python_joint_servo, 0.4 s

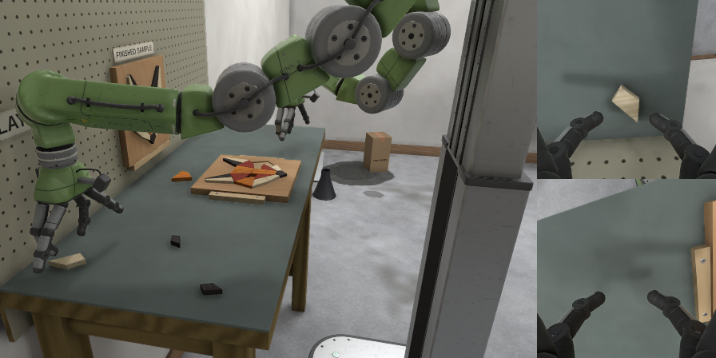R joints 31 -27 47 92 122 146 14, 351 -358 65, 0 0 -100, 24 97 0, 126, tips 18 -103 129, 18 104 128, -18 31 147, -18 -33 147. L joints 16 37 12 47 140 118 29, 618 351 55, 0 0 -100, 9 100 0, 126, tips 18 99 131, 18 -104 128, -18 -34 147, -18 34 147. Torso joints 796. Base. Camera 142 895 449, 20 -90 -39, -98 -22 0
right.servo_j([0.538, -0.468, 0.814, 1.610, 2.125, 2.544, 0.252])
right.gripper.move(0.126)
right.move_thumb(0.018, -0.103, 0.129)
right.move_index(0.018, 0.104, 0.128)
right.move_middle(-0.018, 0.031, 0.147)
right.move_ring(-0.018, -0.033, 0.147)
left.servo_j([0.280, 0.637, 0.210, 0.828, 2.449, 2.060, 0.509])
left.gripper.move(0.126)
left.move_thumb(0.018, 0.099, 0.131)
left.move_index(0.018, -0.104, 0.128)
left.move_middle(-0.018, -0.034, 0.147)
left.move_ring(-0.018, 0.034, 0.147)
torso.move(0.796)
base.move(0.000, 0.000, 0.000)

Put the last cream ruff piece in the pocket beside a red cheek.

right.move_index(0.018, 0.104, 0.127)
right.move_middle(-0.018, 0.032, 0.147)
left.servo_j([0.276, 0.674, 0.134, 0.780, 2.516, 1.934, 0.580])
left.move_thumb(0.018, 0.097, 0.134)
left.move_index(0.018, -0.103, 0.128)
